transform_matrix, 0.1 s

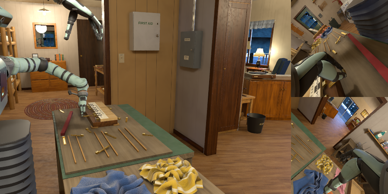R 379 -412 521, 0 0 -100, 100 0 0, 81, tips 13 -10 103, 18 89 104, 3 90 105. L 455 266 61, -6 0 -100, 0 100 0, 1, tips 13 -30 105, 13 -50 106, 6 -37 58. Base. Camera 258 -1178 506, 39 89 -23, 92 -40 1
right matrix: 0.001 1.000 -0.003 0.379 1.000 -0.001 0.002 -0.412 0.002 -0.003 -1.000 0.521; gripper: 0.081; thumb: 0.013 -0.010 0.103; index: 0.018 0.089 0.104; middle: 0.003 0.090 0.105
left matrix: -0.998 -0.002 -0.061 0.455 -0.002 1.000 -0.002 0.266 0.061 -0.002 -0.998 0.061; gripper: 0.001; thumb: 0.013 -0.030 0.105; index: 0.013 -0.050 0.106; middle: 0.006 -0.037 0.058
base: 0.000 0.000 0.000

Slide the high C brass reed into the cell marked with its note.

right matrix: 0.001 1.000 -0.004 0.379 1.000 -0.001 0.003 -0.412 0.003 -0.004 -1.000 0.521
left matrix: -0.998 -0.011 -0.062 0.463 -0.011 1.000 -0.003 0.269 0.062 -0.002 -0.998 0.060; gripper: 0.000; thumb: 0.014 -0.036 0.103; index: 0.014 -0.043 0.104; middle: 0.006 -0.036 0.058
